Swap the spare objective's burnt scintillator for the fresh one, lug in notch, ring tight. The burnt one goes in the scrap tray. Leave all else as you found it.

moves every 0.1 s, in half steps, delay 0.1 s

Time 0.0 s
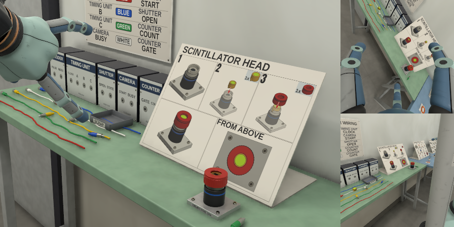C519 R459542417524551582597485481142t500418647i571541647m429541647e387463412

hold
B505500500
B519500500
B533500500
B541500500
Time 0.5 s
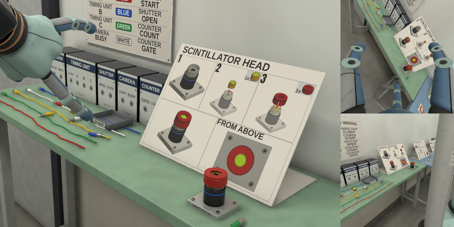C519 R462542417525551582597484481142t500418647i571541647m429541647e390463412

B537500500
B522500500
hold
hold
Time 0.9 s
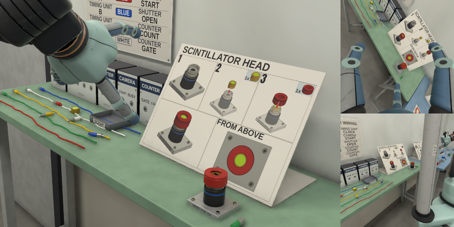C519 R478543418524552582597485481142t500418647i571541647m429541647e405463413

hold
hold
hold
hold
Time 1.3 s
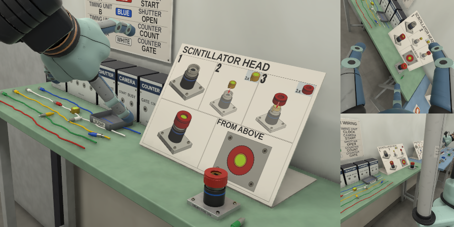C519 R476542418524551582597485481142t500418647i571541647m429541647e404463413

hold
hold
hold
R508506503500502511500t500505500i495497500m505497500
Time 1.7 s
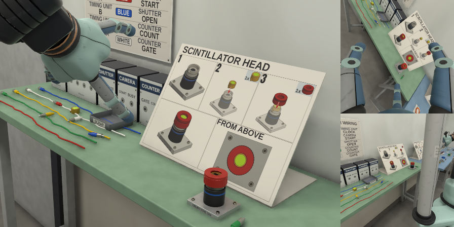C519 R476542418524551582597485481142t500418647i571541647m429541647e404463413

R515512507497506525500t500512500i490494500m510494500
R525518512496512540500i490494500m510494500
R534522515493516551500t500509499i491495499m509495499
R539528518490520556500t500506500i491495500m509495500
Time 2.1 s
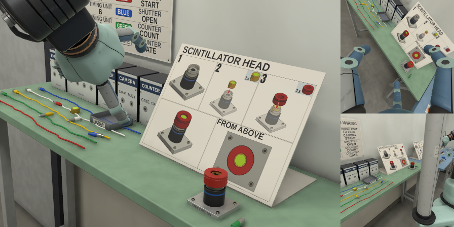C519 R480545420517558580597506475124t500429647i561535647m439535647e407464413

R543530519486526558500t500506500i490495500m510495500
R545530521483532558500t500506500i490494500m510494500
R545528521479536556500t500507500i490494500m510494500
R546530522478540555500t500507500i490494500m510494500
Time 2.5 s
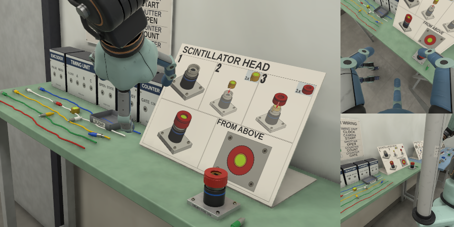C519 R489552424504571570579541454102t500437647i549529647m451529647e415469415

R546530522476544550500t500508500i490494500m510494500
R543528522475544543500t500508500i491495500m509495500
R543528522475548540500t500509500i496498500m504498500
R543528522474552536500t500509500i497498500m503498500
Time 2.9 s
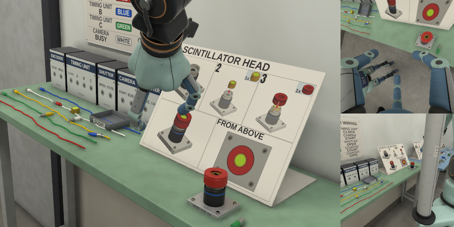C519 R498559429496583555542552426078t500447647i538522647m462522647e423474419

R546530522472554535500t500510500i498499500m502499500
R543528522472556529500t500507499i488493497m512493497
R543528522473558526500t500504500i499499500m501499500
R543530522473560523500t500509499i490494498m510494498
